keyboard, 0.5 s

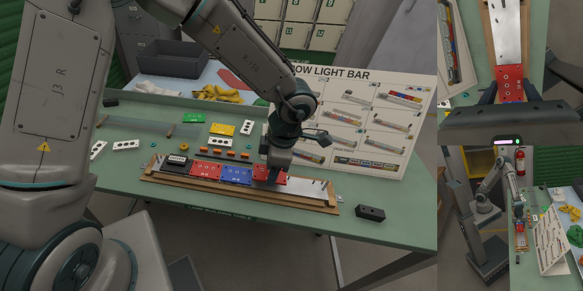R 146 440 343, 0 100 1, -18 1 -98, 55. Base. Camera 509, 1 71 71, 100 -1 0

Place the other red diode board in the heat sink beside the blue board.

> d2 f5 s1 x10
